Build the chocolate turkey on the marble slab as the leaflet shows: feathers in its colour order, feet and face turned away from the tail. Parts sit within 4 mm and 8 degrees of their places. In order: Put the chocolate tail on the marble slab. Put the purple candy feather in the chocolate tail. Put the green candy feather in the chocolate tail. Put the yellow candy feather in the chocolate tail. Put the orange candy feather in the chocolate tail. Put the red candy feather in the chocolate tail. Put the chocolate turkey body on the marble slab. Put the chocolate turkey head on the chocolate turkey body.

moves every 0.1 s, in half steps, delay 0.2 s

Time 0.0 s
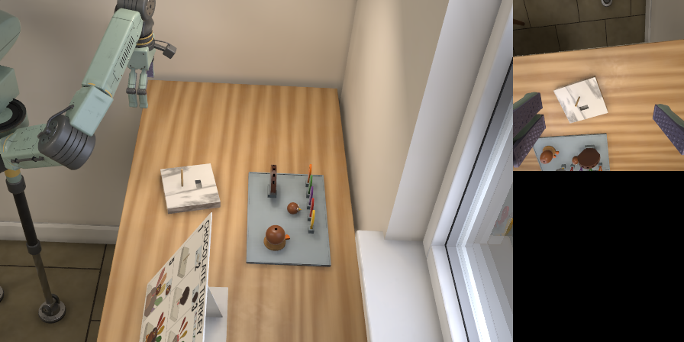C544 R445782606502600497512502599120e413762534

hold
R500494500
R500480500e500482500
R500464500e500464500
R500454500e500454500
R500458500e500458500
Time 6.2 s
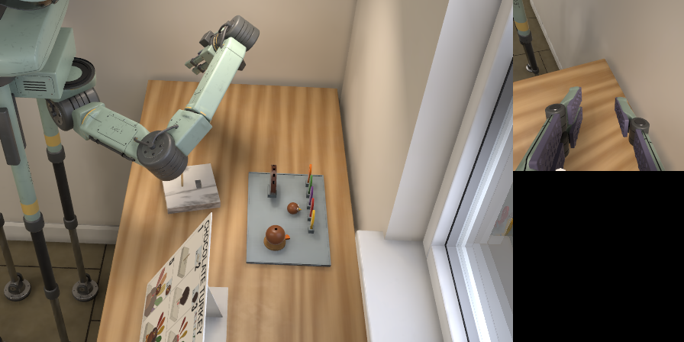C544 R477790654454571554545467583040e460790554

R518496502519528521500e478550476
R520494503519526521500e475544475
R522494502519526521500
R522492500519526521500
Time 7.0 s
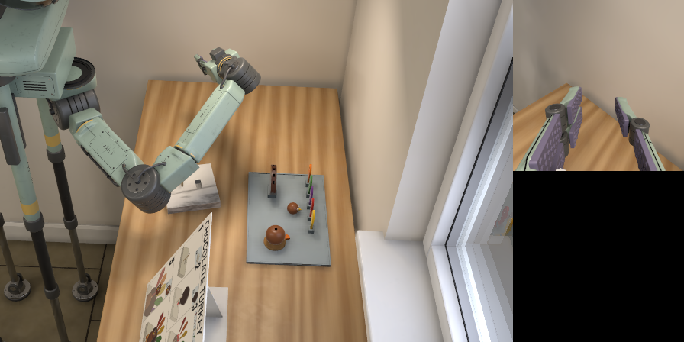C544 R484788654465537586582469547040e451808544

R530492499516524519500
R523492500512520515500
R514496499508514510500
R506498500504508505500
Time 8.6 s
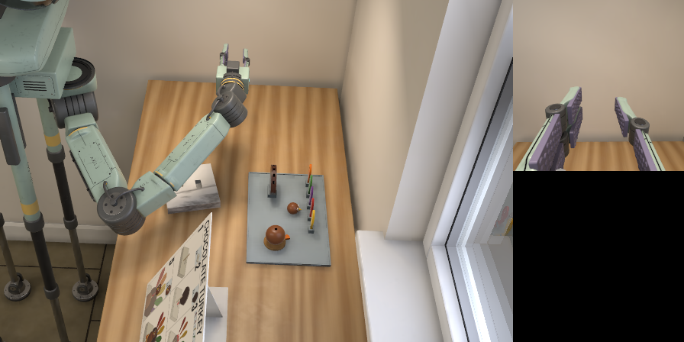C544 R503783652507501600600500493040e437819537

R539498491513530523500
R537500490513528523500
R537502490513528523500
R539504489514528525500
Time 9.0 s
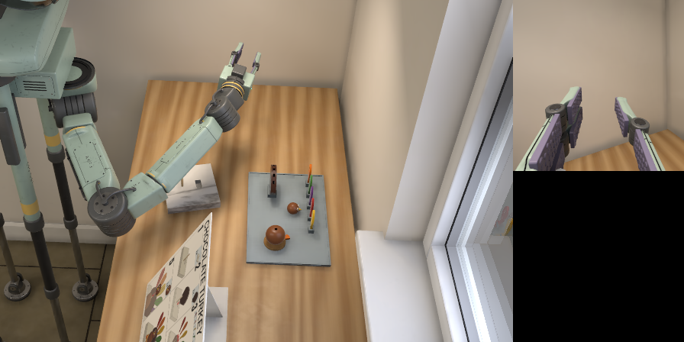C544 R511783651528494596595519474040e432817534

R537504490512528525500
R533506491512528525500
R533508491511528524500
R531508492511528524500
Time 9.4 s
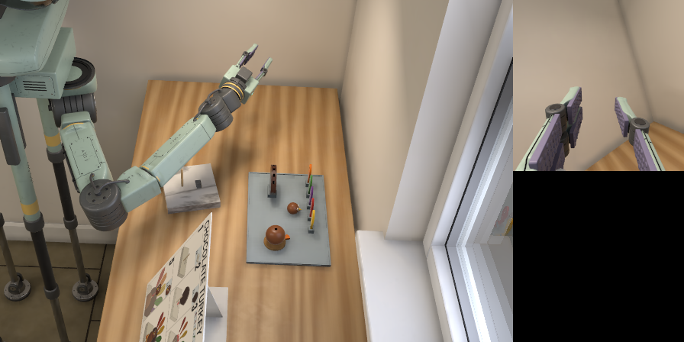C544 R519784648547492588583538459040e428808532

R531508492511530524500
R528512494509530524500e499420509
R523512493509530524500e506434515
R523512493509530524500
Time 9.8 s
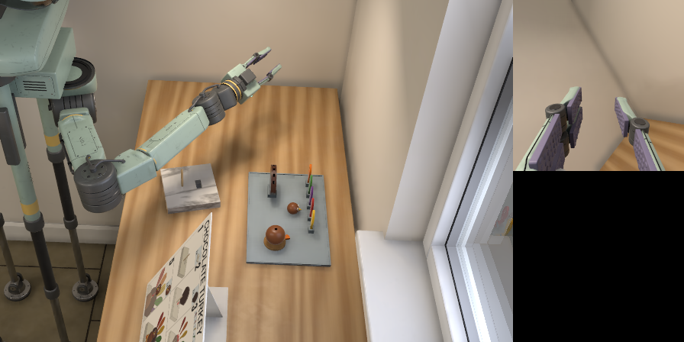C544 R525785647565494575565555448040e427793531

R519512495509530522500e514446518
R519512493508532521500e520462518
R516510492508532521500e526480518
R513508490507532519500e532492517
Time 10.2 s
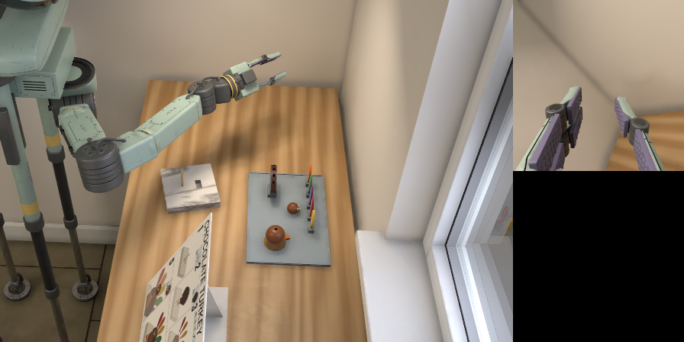C544 R529788646579501562546567441040e428780535

R512510491507534519500e538490522
R511510489505534519500e542490525
R510510487505534518500e544496526
R507508484502536516500e549502528
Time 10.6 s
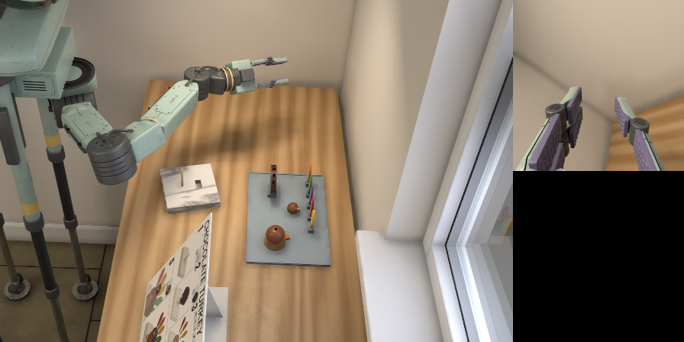C544 R532790644590510542521575437040e435777538

R506510483502536516500e550502530
R507510480499536515500e548490535
R508510477498536516500e549492537
R508512476496534517500e549502537
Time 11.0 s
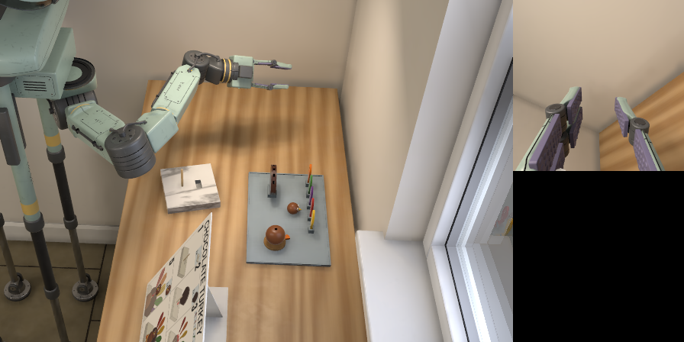C544 R534792640596522517493577437040e444777544

R507514474496532519500
R506516472495532519500
R506514470492532518500e534486538
R504516471491530521500
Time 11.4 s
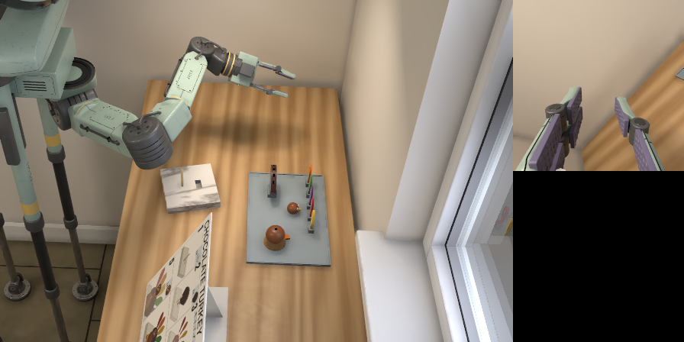C544 R536795635594534493469573439040e453776551

R505518468491528521500
R502518467491528521500
R500518466493528522500
R499518464494528524500
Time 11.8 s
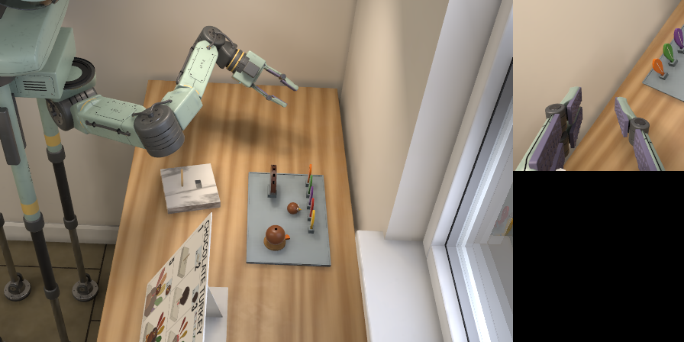C544 R537798628584546472447563444040e459773558

R499518464494526524500e513488523
R498518462492524524500
R494516464494524524500
R494516462497524525500
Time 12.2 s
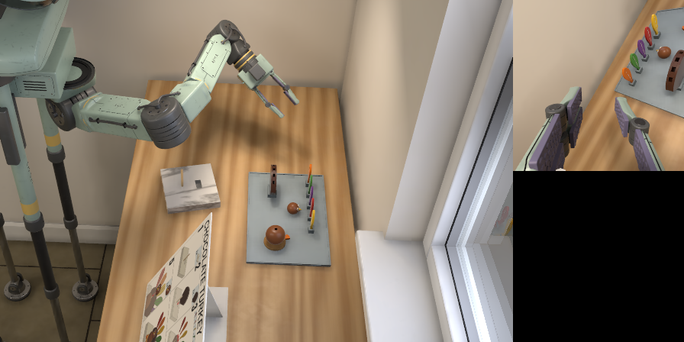C544 R536802621568557455427550454040e463771563

R493516460497524527500e508494516
R491514461499524526500e501484514
R489512461501524525500e497476514
R490512463503524525500e500484511
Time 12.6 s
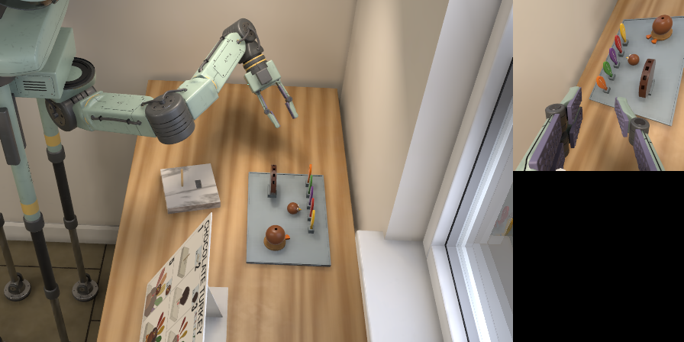C544 R535806613548567443412534466040e465771567

R489512461504524526500e504494509
R489510461506522526500e500492506
R489508461508522525500e496486506
R488504464511522522500e493482505
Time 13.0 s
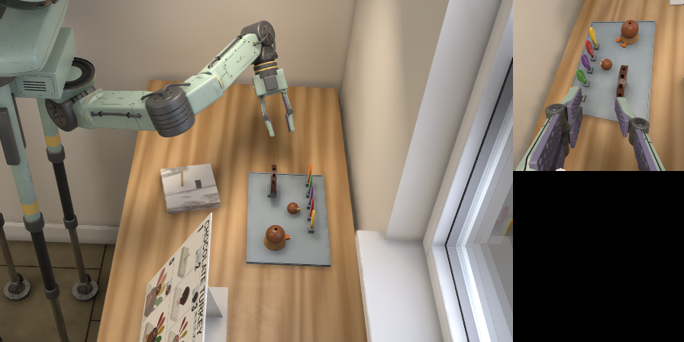C544 R533808606528574439404520480040e465768569

R489504466510522520500e493482505
R492504473508518514500e496484506
R493504483504512509500e498490505
R497502493502506506500e499496503
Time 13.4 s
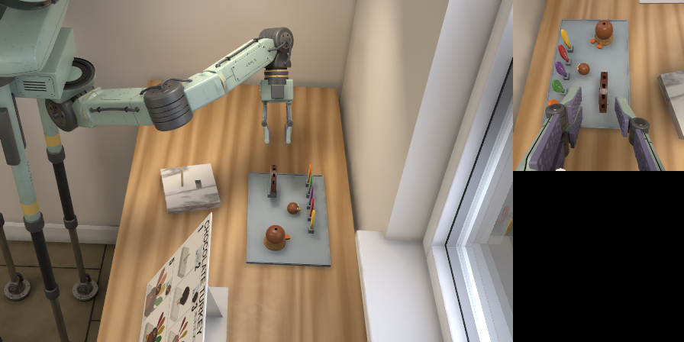C544 R530809597503581442400503499040e464764570

hold
R500500500
hold
hold
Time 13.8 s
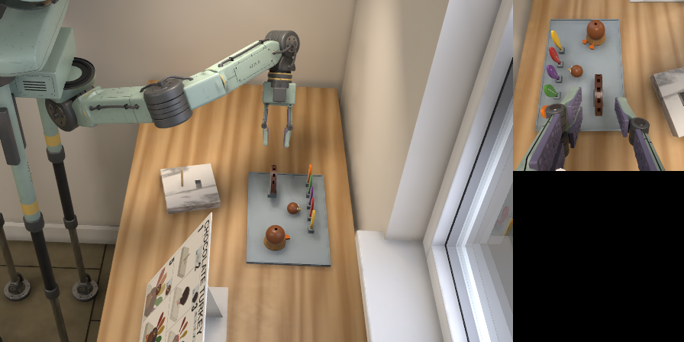C544 R530810596498582443400500503040e464763571

hold
R500510496
R500520489
R500534483500498500500
R500540478
R500544478
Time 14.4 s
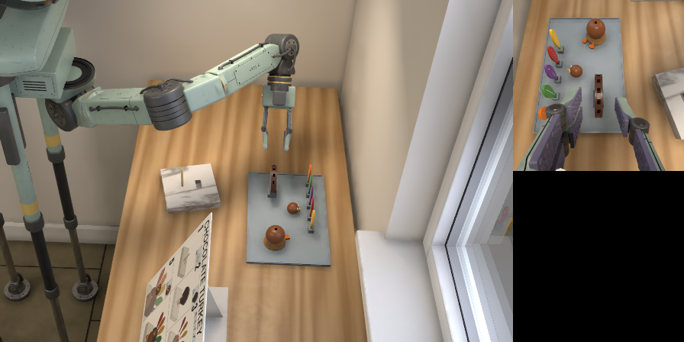C544 R530812595498582443400500502040e464764570

R500544477
R498544477e493514481
R498544479502500499500e493512483
R500542478
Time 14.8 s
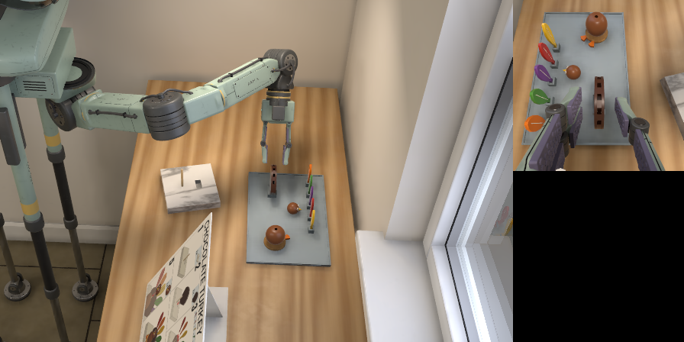C544 R530821590499582443400500502040e463768566

R500540478
R501530485
R500520489
hold
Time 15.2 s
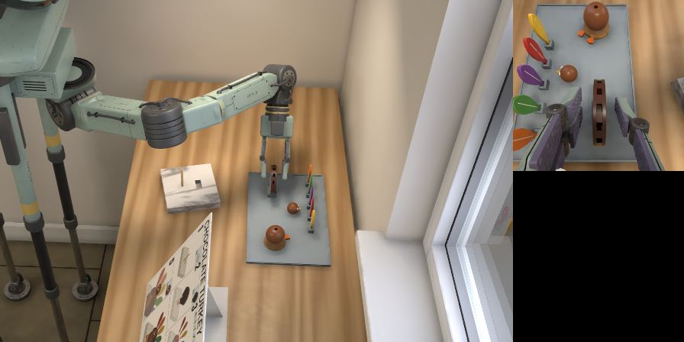C544 R530830586499582443400500502040e462771562

R499502498
hold
hold
R500500500500498500467
hold
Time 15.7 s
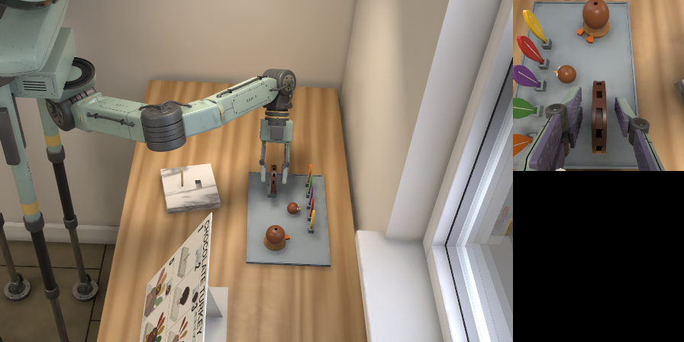C544 R530832585499582443400500502040e462773561

R500500500500500500500
hold
hold
hold
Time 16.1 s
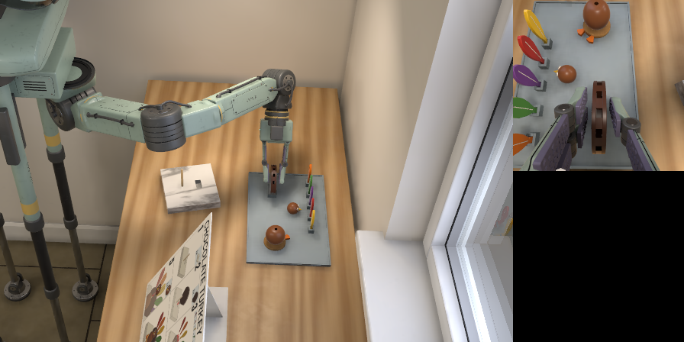C544 R530832585499582443400500501022e461773561

hold
hold
hold
hold
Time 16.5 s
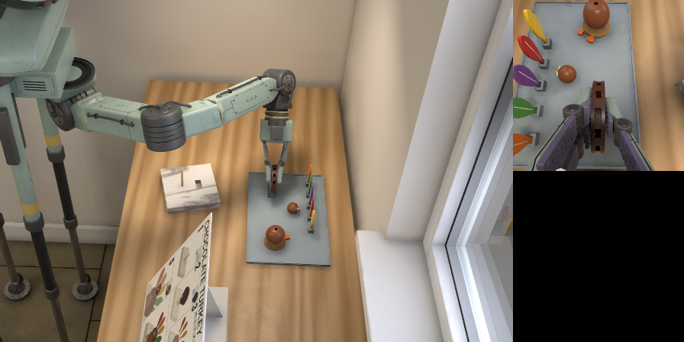C544 R530832585499582443400500501013e462773561

R500498500
R500486500
R496470500
R470458501500496500500
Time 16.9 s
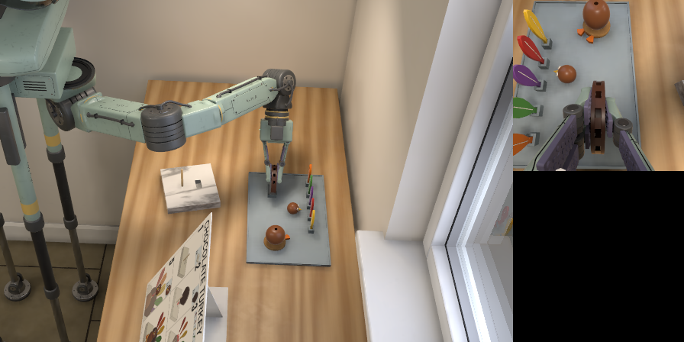C544 R530831585499582443400500501013e462773561

R439454502500492500500e456462474
R413462504500488500500e438460462
R398474503501488502500e432466458
R392484503501488502500e429476455
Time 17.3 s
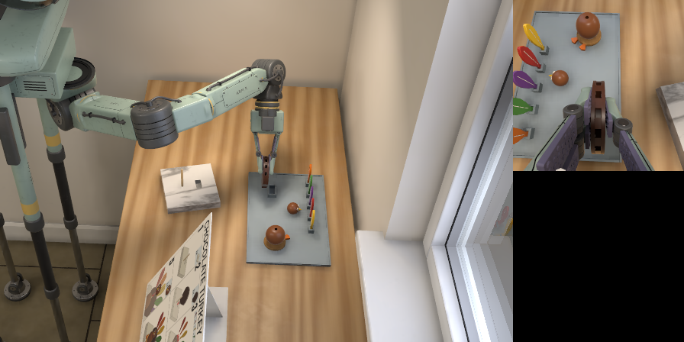C544 R522823585502582443400501497013e457768558

R387488503501486502500e425480456
R386490504501486502500e426486458
R394494503501488502500e432492464
R406502502501490502500e441498469
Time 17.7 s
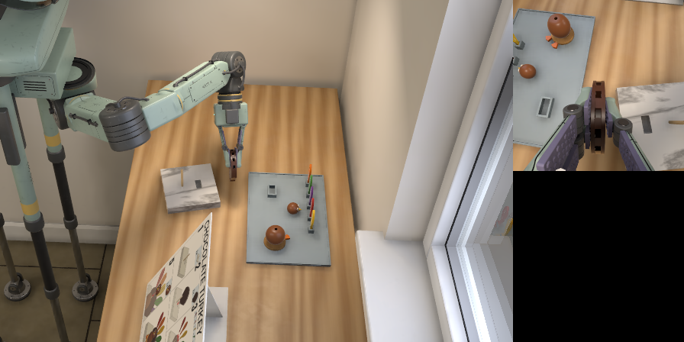C544 R500820586509582444401501486013e442762549

R425508501501492504500e455502479
R451510502501494502500
R475512501
R489510500
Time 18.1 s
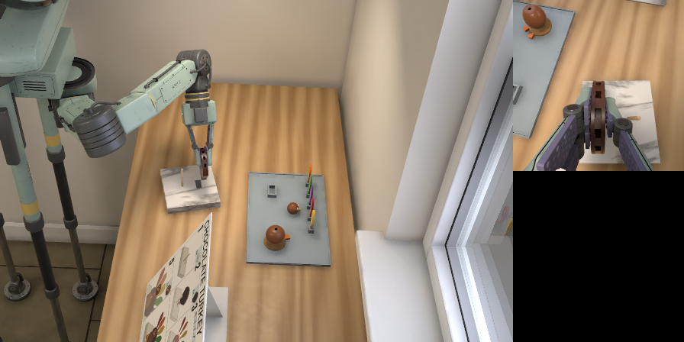C544 R482820586512583445402501479013e429761543

R496504501501500502500
hold
hold
hold
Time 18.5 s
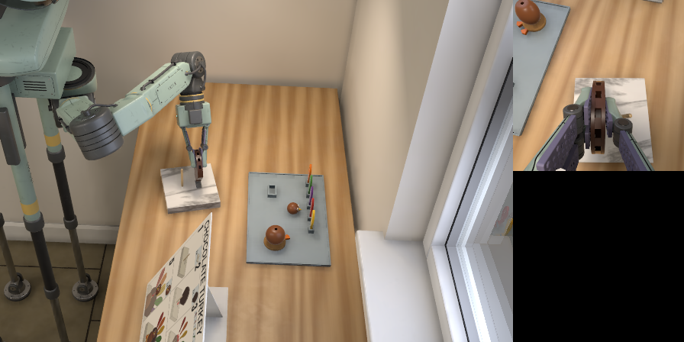C544 R480822586512583446402500478013e427762542

R502508499499498498500
R503516501
R501520502499498498500
R501520502499500498500
R500520500
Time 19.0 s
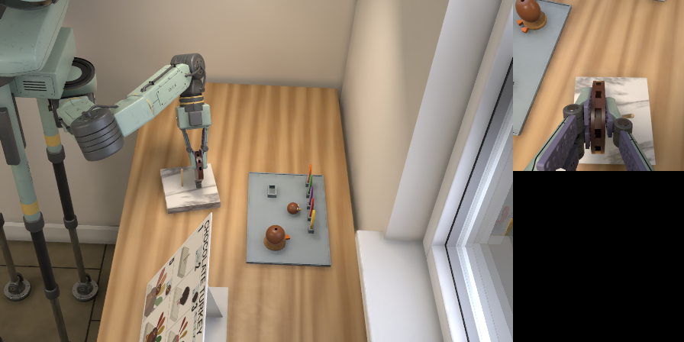C544 R480824587513583445403501477013e428763541

R500520500
R500520500
R500518500
R500518500
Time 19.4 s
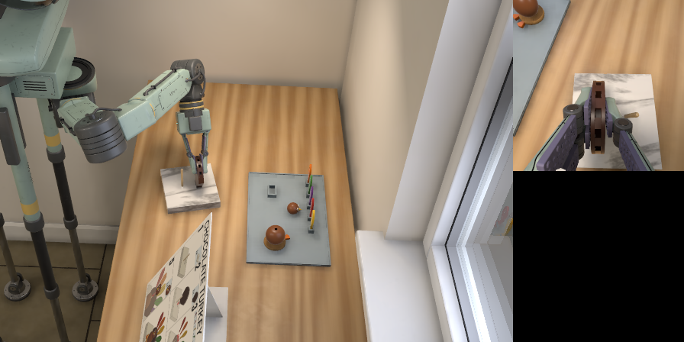C544 R480828587514582445403501477013e429764541

R500514500
R500508500
hold
hold
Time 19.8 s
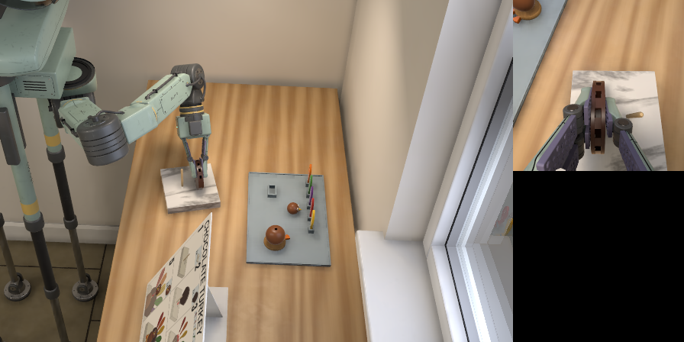C544 R480831587514582445403501477013e430766541

R500502500500500500521
hold
hold
hold
hold
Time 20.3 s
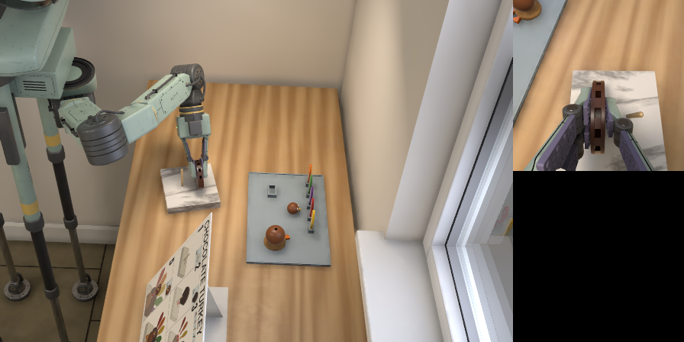C544 R480831587514582445403502477016e431766541

hold
R501492502
R499480503
R501460504
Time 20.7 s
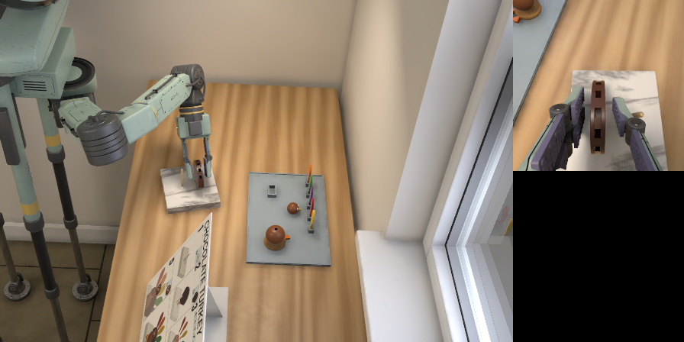C544 R480831587514582445403502477034e431766541

R504442505e488472509
R526442501500502500500e499472515
R561460496500506500500e523484521
R589478491499508503500e545494528
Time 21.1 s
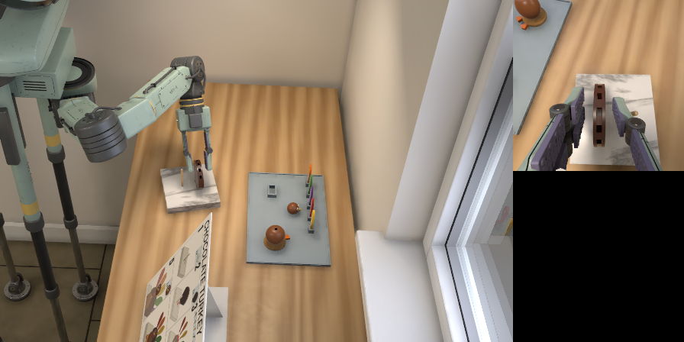C544 R480824587514582445403502477034e429763542

R603488490498510501500e557500531
R605492487497510499500e560504533
R605496487499508498500e561508534
R611498487500508500500e562512538
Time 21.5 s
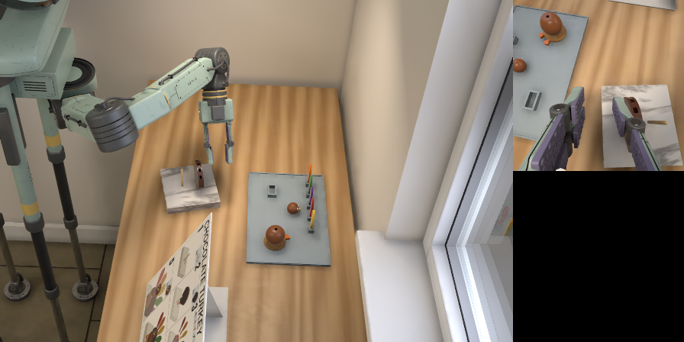C544 R496818586510582444402500483034e437761547

R613500486499508498500e566516543
R615500486497508499500e567520547
R611502487497508499500e567522551
R608504486499508498500e567526556
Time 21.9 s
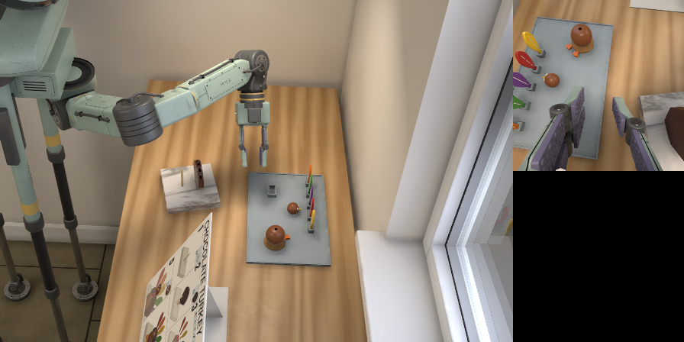C544 R519817583506582444401500490034e450763555

R606506485499508498500e562528560
R596508487499508498500e555528560
R579510489e546524553
R558512490497502497500
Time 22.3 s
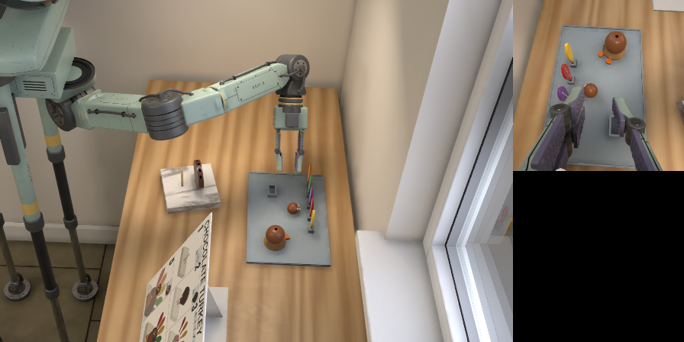C544 R538817581502582443400499496034e464768567

R535514491497502497500
R517512493
hold
hold
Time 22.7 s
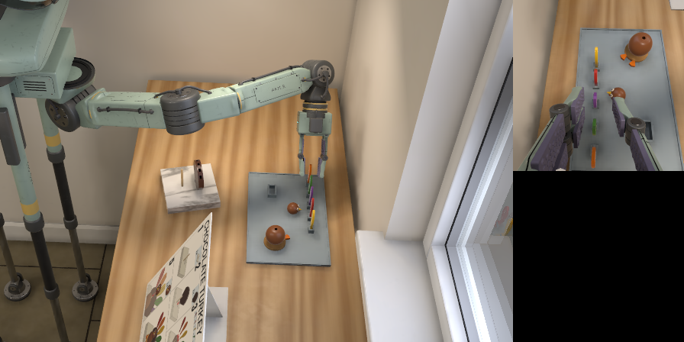C544 R554820578499582442400499500034e472773576

hold
R501510497500500500488
R502520493
R502532489502502499500
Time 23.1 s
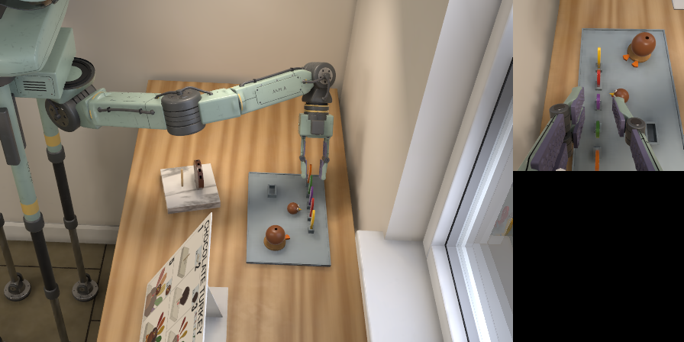C544 R554820578500581442400500500034e472774576

R501538485
R501540485
R499536486501502502500
R500528489
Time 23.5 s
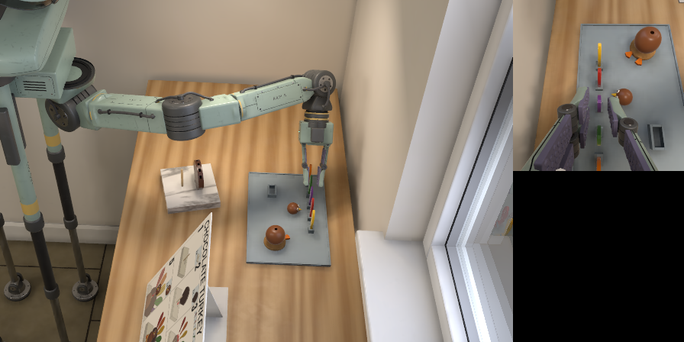C544 R555826576500582443400500501022e472777574

R500518494
R500508496
R499502498
hold
